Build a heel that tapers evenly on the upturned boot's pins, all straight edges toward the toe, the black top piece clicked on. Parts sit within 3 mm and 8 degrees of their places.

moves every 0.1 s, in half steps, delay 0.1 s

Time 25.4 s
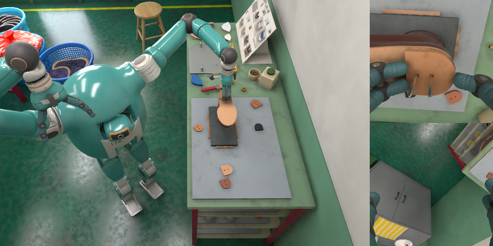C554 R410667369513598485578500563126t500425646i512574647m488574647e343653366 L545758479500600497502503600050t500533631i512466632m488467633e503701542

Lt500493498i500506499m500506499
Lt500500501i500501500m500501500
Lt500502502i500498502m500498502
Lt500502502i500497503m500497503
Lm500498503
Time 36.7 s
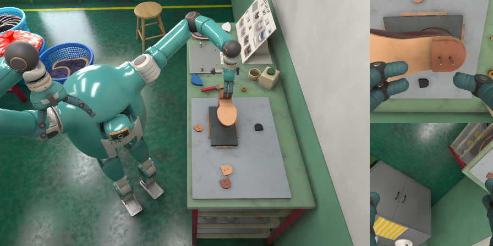C554 R410667369513598485578500563126t500425646i512574647m488574647e343653366 L545741469499600498511502599050t500533631i512466633m488466633e509695536

L499478394500532500500t500498499i500502500m500502500
L501486393500530500500t500496499i500503500m500503500
L499492391500530500500t500495498i500504499m500504499
L499502391499532499500t500497499
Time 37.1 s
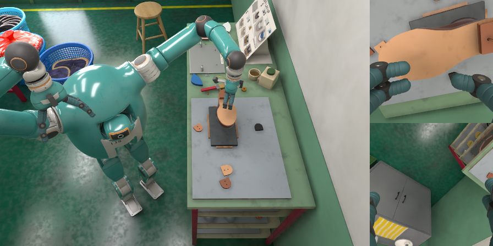C554 R410667369512598485578500563126t500425646i512574647m488574647e343653366 L546736443499600499536502593042t500529630i512470633m488470633e523687513

L501512393499532499500t500505500i500498498m500498498e529480410
L502524397500532500500e522484408
L501536401499532501500t500505501
L499554411497530500500
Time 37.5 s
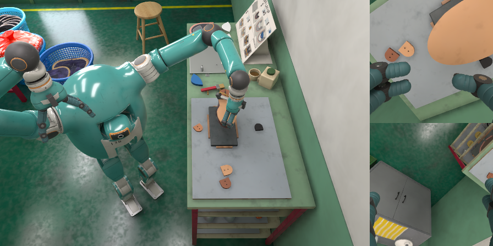C554 R410667369512598485578500563126t500425646i512574647m488574647e343653366 L546741420498600499558502581048t500533630i512468631m488468631e528685492

L499570419499530499500m500499500
L499584434499530499500
L500594446499532499500
L502598459500532500500
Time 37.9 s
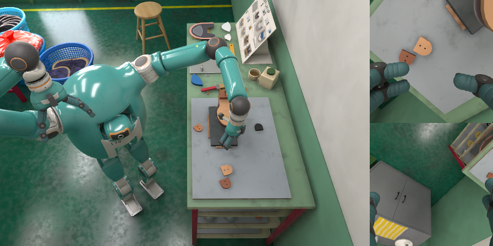C554 R410667369513598485578500563126t500425646i512574647m488574647e343653366 L546758404498600499575502566049t500534630i512468631m488468631e532691477

L500602469500532500500
L499604479499530499500
L499606484499530499500e506544472
L500606489497530500500e503544472
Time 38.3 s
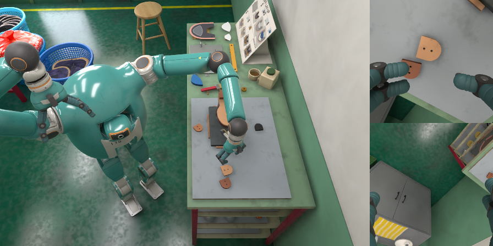C554 R410667369513598485578500563126t500425646i512574647m488574647e343653366 L546778399498600500587502549049t500534630i512468631m488468631e533699470

L499604493499530501500
L500586497500526500500
L500560500499516499500
L500528500499508499500
